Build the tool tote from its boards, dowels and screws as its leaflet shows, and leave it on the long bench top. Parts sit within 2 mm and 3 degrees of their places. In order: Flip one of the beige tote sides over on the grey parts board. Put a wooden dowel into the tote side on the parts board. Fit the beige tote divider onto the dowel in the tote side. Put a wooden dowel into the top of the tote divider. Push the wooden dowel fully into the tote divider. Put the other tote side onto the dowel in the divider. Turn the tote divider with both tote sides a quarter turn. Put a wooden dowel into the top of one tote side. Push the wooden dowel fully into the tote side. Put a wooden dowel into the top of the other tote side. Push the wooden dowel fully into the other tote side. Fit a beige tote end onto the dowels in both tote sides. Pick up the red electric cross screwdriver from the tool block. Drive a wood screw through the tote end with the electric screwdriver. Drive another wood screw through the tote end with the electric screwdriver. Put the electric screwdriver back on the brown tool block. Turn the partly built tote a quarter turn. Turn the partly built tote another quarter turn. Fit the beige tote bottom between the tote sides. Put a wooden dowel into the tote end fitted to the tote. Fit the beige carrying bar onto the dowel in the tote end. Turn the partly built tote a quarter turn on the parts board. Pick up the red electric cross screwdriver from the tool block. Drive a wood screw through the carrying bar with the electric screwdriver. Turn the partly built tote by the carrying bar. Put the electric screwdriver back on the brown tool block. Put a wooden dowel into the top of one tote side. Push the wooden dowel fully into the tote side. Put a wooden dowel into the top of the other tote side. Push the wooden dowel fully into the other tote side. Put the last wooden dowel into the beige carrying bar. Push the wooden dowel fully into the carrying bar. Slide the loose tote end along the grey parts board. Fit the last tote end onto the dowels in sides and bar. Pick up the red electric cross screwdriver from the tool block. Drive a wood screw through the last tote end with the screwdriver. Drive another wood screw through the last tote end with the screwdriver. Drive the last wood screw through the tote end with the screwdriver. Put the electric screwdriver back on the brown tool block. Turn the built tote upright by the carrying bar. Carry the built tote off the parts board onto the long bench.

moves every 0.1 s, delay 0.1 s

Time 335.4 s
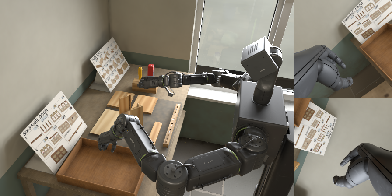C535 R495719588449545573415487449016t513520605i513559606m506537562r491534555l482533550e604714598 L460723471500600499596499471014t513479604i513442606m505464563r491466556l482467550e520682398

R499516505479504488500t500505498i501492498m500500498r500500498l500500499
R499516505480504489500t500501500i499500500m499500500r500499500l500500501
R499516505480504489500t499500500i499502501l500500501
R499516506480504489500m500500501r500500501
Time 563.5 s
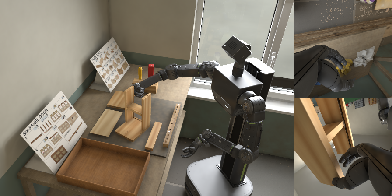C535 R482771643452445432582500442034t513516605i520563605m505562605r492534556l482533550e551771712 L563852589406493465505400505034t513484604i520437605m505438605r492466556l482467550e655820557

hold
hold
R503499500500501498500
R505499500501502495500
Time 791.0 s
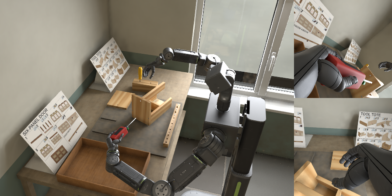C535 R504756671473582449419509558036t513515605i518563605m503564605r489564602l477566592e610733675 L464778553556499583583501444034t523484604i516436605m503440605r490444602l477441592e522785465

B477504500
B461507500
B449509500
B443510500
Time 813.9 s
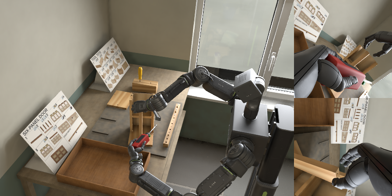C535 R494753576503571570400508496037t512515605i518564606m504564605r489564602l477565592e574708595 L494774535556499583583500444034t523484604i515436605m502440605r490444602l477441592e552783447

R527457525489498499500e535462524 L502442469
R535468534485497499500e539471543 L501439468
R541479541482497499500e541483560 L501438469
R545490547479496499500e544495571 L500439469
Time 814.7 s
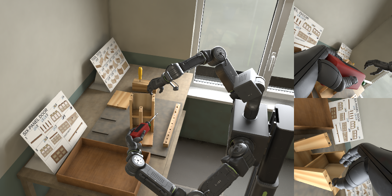C535 R517737598499591541401506486037t512515605i518564606m504564605r489564602l477565592e603694627 L493736514556499583583500444034t523484604i515436605m502440605r490444602l477441592e552764436

R548502549478496498500e553538555 L501439468
R545511546480496498500 L501443470
R540520541482497498500 L501447473
R532532532486498498500 L501459479
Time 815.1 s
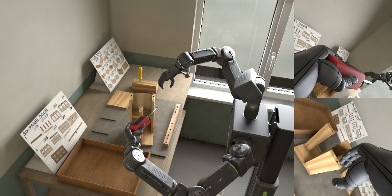C535 R533738613499599516402502480037t512515605i518564606m504564605r489564602l477565592e622706647 L492715502556499583583500444034t523484604i515436605m502440605r490444602l477441592e550755435

R524538524490498498500 L501471486
R517535516493499499500 L501484492
R511526510496499499500
R507515505
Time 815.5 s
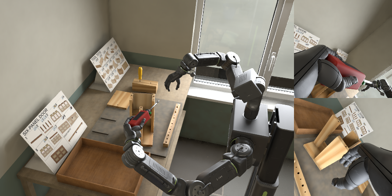C535 R542749622500600502403500477037t512515605i518564606m504564605r489564602l477565592e633720656 L492704496556499583583500444034t523484604i515436605m502440605r490444602l477441592e548749437

hold
hold
hold
hold
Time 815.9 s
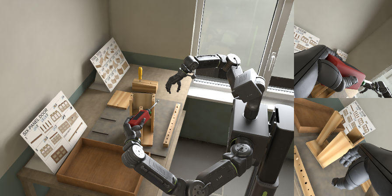C535 R544753623500600500403501476037t512515605i518564606m504564605r489564602l477565592e635723657 L492703496556499583583501444034t523484604i515436605m502440605r490444602l477441592e548749437

hold
R501499500 L502499501
L502499502
hold
R501499500
hold
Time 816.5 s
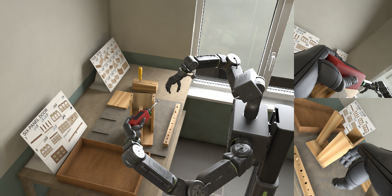C535 R544753623500600500403501476037t512515605i518564606m504564605r489564602l477565592e634723657 L492704496556499583583501444034t523484604i515436605m502440605r490444602l477441592e548749437

L502499500
hold
R501497500e499498500 L502497500e500496500
R501491500e499491500 L502490500t498456479i502525493r500506498e500489500
R501482500e499483500 L502481500e499481501
R502473500e499476500 L502472500e498475503
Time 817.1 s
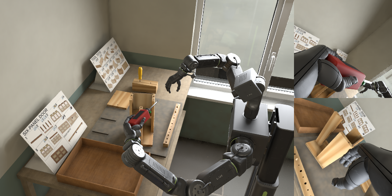C535 R543752623500600500403501476037t512515605i518564606m504564605r489564602l477565592e634722657 L492703496556499583583500444034t523484604i515436605m502440605r490444602l477441592e548748437

R502469500e498473500 L502468500e497472503
R502469500499500500500e499472500 L502468500e498471503
R501472500e499472500 L502471500e499472502
R501478500e500474500 L502477500e500475499
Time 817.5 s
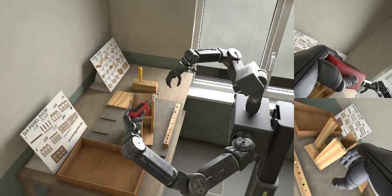C535 R544742623500600500403500476037t512515605i518564606m504564605r489564602l477565592e634713657 L492693496556499583583501444034t523484604i515436605m502440605r490444602l477441592e548739437

R502487500e499482500 L502486500e501484499
hold
hold
hold
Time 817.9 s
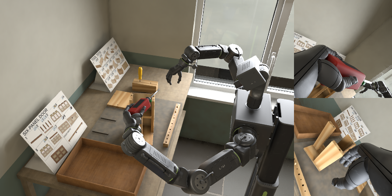C535 R544737623500600500403500476037t512515605i518564606m504564605r489564602l477565592e634706657 L492688496556499583583501444034t523484604i515436605m502440605r490444602l477441592e548732436

hold
hold
hold
B503496496
B508489489
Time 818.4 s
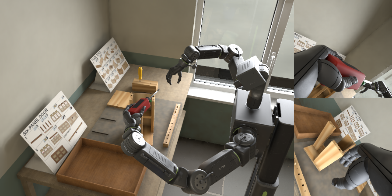C535 R544737623501600500403500476037t512515605i518564606m504564605r489564602l477565592e634707657 L492688496556499583583501444034t523484604i515436605m502440605r490444602l477441592e548732437

B515480479
B521471470
B527463462
B532456456
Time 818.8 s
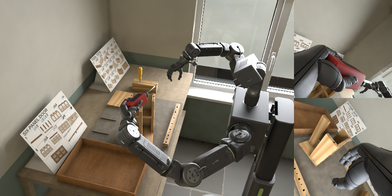C535 R546736635500600500402500482037t512515605i518564606m504564605r489564602l477565592e638707666 L488688511560499580580501440034t523484604i515436605m502440605r490444602l477441592e540732450

B535451450
B538446446
B540443442
B541442441
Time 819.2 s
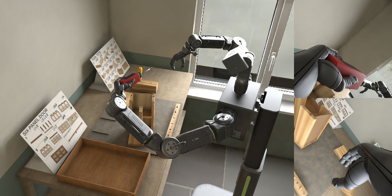C535 R554737671501600500400501495037t512515605i518564606m504564605r489564602l477565592e650707688 L480688556571499571571500429034t523484604i515436605m502440605r490444602l477441592e523732488

B540442441
B539443443
B538446445
B535451450
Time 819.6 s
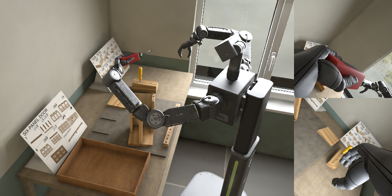C535 R571737712500600499401501512037t512515605i518564606m504564605r489564602l477565592e668707712 L478688612582499558558500418034t523484604i515436605m502440605r490444602l477441592e510732536

R501498498 B531457456
B526464463
B520472470
B514481479
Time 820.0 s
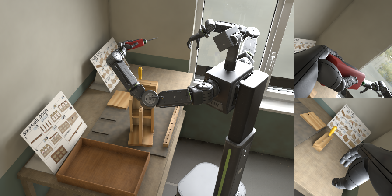C535 R589737742500600499403500525037t512515605i518564606m504564605r489564602l477565592e685707728 L484688654589499547547500411034t523484604i515436605m502440605r490444602l477441592e505732574

B508489489
hold
hold
hold
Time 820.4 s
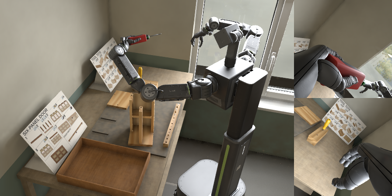C535 R596737750500600499404500529037t512515605i518564606m504564605r489564602l477565592e691706733 L487687666590499543543500410034t523484604i515436605m502440605r490444602l477441592e505732586

L501499500
hold
hold
hold
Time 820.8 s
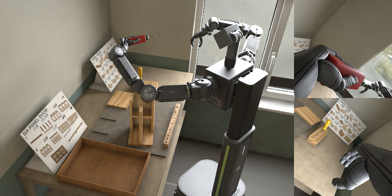C535 R595737749500600499404500529037t512515605i518564606m504564605r489564602l477565592e691706733 L487688665590499543543501410034t523484604i515436605m502440605r490444602l477441592e505732586

hold
hold
L503502502500501502500
L504506507500502505500
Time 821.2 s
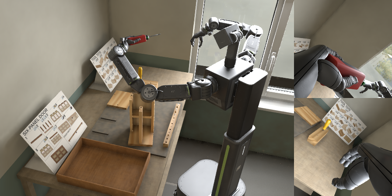C535 R595737749500600499404500529037t512515605i518564606m504564605r489564602l477565592e691706733 L487688665590499543543501410034t523484604i515436605m502440605r490444602l477441592e505732586

L507512515499504510500
L509517520499505514500
L511522526499507518500
L512525528499507520500e498493524
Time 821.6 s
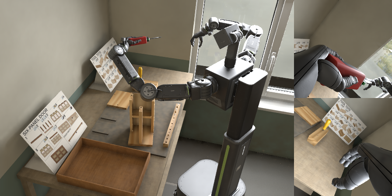C535 R595737749500600499404500529037t512515605i518564606m504564605r489564602l477565592e691706733 L488692669591508540539504408034t523484604i515436605m502440605r490444602l477441592e505732590

Re499499500 L513527530499508521500e500487521
L513528530499508522500e501482517
L513528530499508522500e501483520
L513528529499508522500e502486521
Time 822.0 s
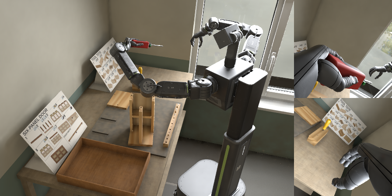C535 R595737749500600499404500529037t512515605i518564606m504564605r489564602l477565592e691706733 L492702680590531531529511405034t523484604i515436605m502440605r490444602l477441592e504729597

L513528530499508522500e503489524
L513528530499508522500e503490526
L513527530499508522500
L514528530499508522500
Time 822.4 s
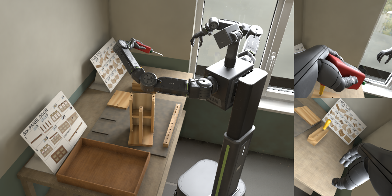C535 R595737749500600499404500529037t512515605i518564606m504564605r489564602l477565592e691706733 L496713690582553522515516403034t523484604i515436605m502440605r490444602l477441592e505725604

L514528530499507521500e505494526
L514528530499507521500e506493525
L514527529499508522500e507493526
L514528529499508522500e508497526
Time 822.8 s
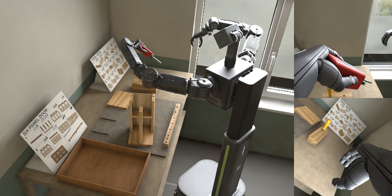C535 R595737750500600499404500529037t512515605i518564606m504564605r489564602l477565592e691706733 L500724701567573514502517402034t523484604i515436605m502440605r490444602l477441592e507723612

L514528529499508522500e508497528
L514528529499508522500
L514528529499508522500
L515529529499508522500
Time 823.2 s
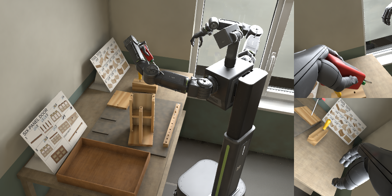C535 R595737750500600499404500529037t512515605i518564606m504564605r489564602l477565592e691706733 L504735711547588507488515402034t523484604i515436605m502440605r490444602l477441592e509722621

L515529529499508521500
L515529529499508521500
L515529529499507521500
L514529528499507521500
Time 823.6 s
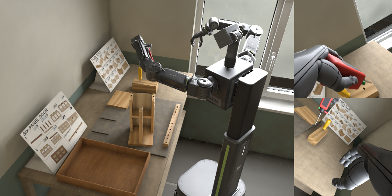C535 R595737750500600499404500529037t512515605i518564606m504564605r489564602l477565592e691706733 L508746721524597503475509404034t523484604i515436605m502440605r490444602l477441592e513722630

L513529524499507519500
L511529519500506516500
L508528512500504511500
L504524506
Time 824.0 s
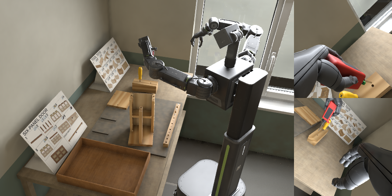C535 R595737750500600499404500529037t512515605i518564606m504564605r489564602l477565592e691706733 L512757731501600500466500406034t523484604i515436605m502440605r490444602l477441592e518724638

L502518501500501503500
L501512499
L501506498
Lt497457479i502524493m502516493
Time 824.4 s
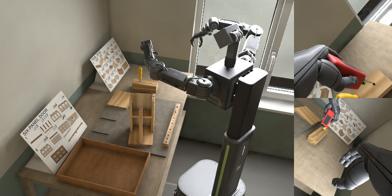C535 R595737750500600499404500529037t512515605i518564606m504564605r489564602l477565592e691706733 L512764733495600500464498407034t523484604i515436605m502440605r490444602l477441592e518727639

hold
hold
hold
hold
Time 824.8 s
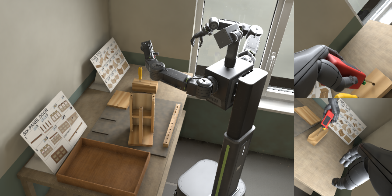C535 R595737750500600499404500529037t512515605i518564606m504564605r489564602l477565592e691706733 L512765733495600500464498407034t523484604i517436605m502440605r490444602l477441592e518728639

L500498497
L499498497
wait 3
L501499497
L500500497501500500500
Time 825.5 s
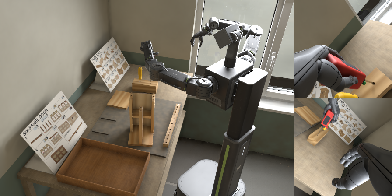C535 R595737750500600499404500529037t512515605i518564606m504564605r489564602l477565592e691706733 L512765733495600500464499407034t523484604i517436605m502440605r490444602l477441592e518728639

L500503497
L499505497502500500500
L500507497
L500507497
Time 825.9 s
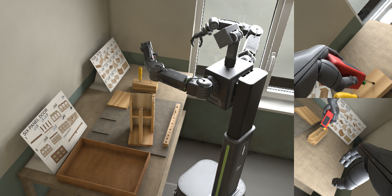C535 R595737750500600499404500529037t512515605i518564606m504564605r489564602l477565592e691706733 L512766732495600501464499407034t523484604i517436605m502440605r490444602l477441592e518729638

L500506498
L500505498
L500504498
L501502498
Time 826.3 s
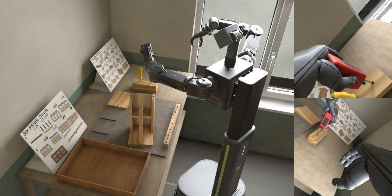C535 R595737750500600499404500529037t512515605i518564606m504564605r489564602l477565592e691706733 L512769732495600502464500407034t523484604i517436605m502440605r490444602l477441592e517730637

hold
L501499498501500500500
hold
Lt498457480
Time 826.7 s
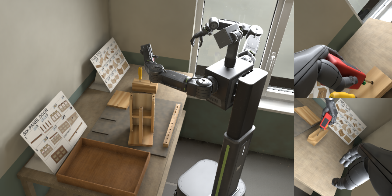C535 R595737750500600499404500529037t512515605i518564606m504564605r489564602l477565592e691706733 L512770732495600502464500407034t523484604i517436605m502440605r490444602l477441592e517731637

hold
L500499499
L501501499
L501504499
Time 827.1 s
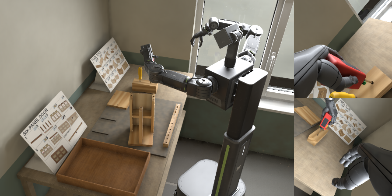C535 R595737750500600499404500529037t512515605i518564606m504564605r489564602l477565592e691706733 L512770732495600502464500407034t523484604i517436605m502440605r490444602l477441592e517731637

L501510499
L500517499
L500525499
L499532500t496456479i500525493m501514496r500503499
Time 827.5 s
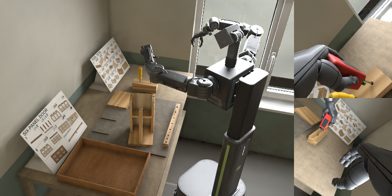C535 R596736749500600500404500529037t512515605i518564606m504564605r489564602l477565592e691706733 L512772732495600502464500407034t523484604i517436605m502441605r490444602l477441592e517731638

L499524500
L501516498e501508500
L502512497e501505501
L501508498t496458481i500523493r500505499
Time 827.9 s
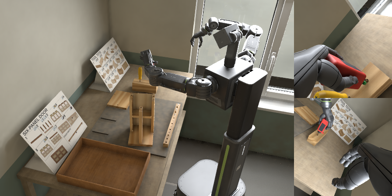C535 R595737750500600499404500529037t512515605i518564606m504564605r489564602l477565592e691706733 L512782732495600502464500407034t523484604i517436605m502440606r490444602l477441592e518737637

L500505499t496460483i500523494m501514495
L500503500i500522494r500504499
Lt496461484m502513495r500501500
Li500521494
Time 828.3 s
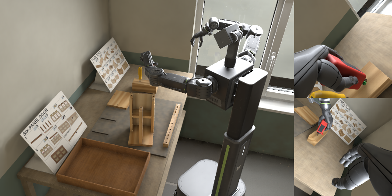C535 R595737750500600499404500529037t512515605i518564606m504564605r489564602l477565592e691706733 L512784732495600502464500407034t523485604i517436605m502441606r489444602l477441592e518737638

hold
hold
L500499499
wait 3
L501500498500500500500t496475493i500513498m500508497
Lt499496500i500502500m500502500r500501500
Lt500501500i500499500m500499500r500499500l500499500
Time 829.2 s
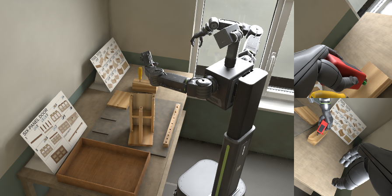C535 R595737750500600499404500529037t512515605i518564606m504564605r489564602l477565592e691706733 L512784732495600502464500407035t523485604i516436605m503440606r489444602l477441592e518737638

Lt500501500i500499500m500499500r500498500l500498500
Lt500501500i500499500m500498500r500497500l500497500
Lt500501500i500498500m500498500r500497500l500497500
Lt497507500i500493500m501493500r500490500l500492500
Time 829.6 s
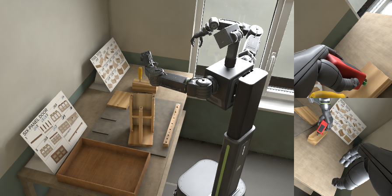C535 R595737750500600499404500529037t512515605i518564606m504564605r489564602l477565592e691706733 L512784732495600502464500407040t523488604i516433605m503438606r489442602l477439592e518737638

Lt492511500i501486500m500489500r500486500l500487499
Lt489513499i501482499m500487499r500485500l500487499
Lt489510499i502484498m500492499
Lt492505499l500497499
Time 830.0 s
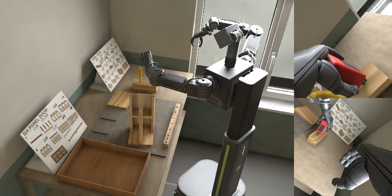C535 R595737750500600499404500529037t512515605i518564606m504564605r489564602l477565592e691706733 L512784732495600502464500407068t514501604i517416605m503425606r489426603l477424591e518737638

Lt496501500i501498500l500499499
Lt501497501i500509502
Lt503496501i499510502
Lt503488502i499506502m500502500r500502500l500501501
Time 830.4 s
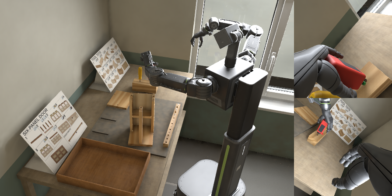C535 R595737750500600499404500529037t512515605i518564606m504564605r489564602l477565592e691706733 L512784732495600502464500407070t510502604i518416605m503424605r489423602l477423590e518737638

Lt501489501i500500501
L500498499t500490500i500501500m500503500r500503500l500503501
L500496499t498496500i500504500
L500491499501500500500t498499500l500501500
